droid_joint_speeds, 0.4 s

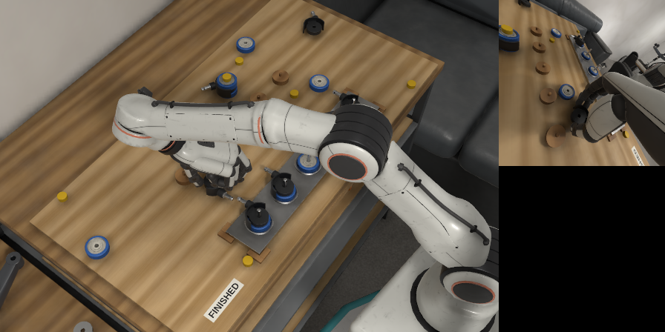R joints -23 41 70 -63 127 106, 606 142 41, 0 0 -100, -58 -81 0, 46, tips 21 31 177, 34 97 178, 9 100 178, -14 57 93, -31 55 85. Torso joints 379. Base. Camera 5 650 1190, 40 -41 -82, -72 -69 -1

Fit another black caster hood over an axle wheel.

[0.00, 0.00, 0.00, 0.00, 0.00, 0.00, 0.79, 0.003, 0.035, -0.006, -0.002, -0.018, -0.002, -0.003, -0.012, -0.004, 0.000, 0.001, -0.015, 0.003, 0.004, -0.015, 0.000, 0.000, 0.000, 0.000]
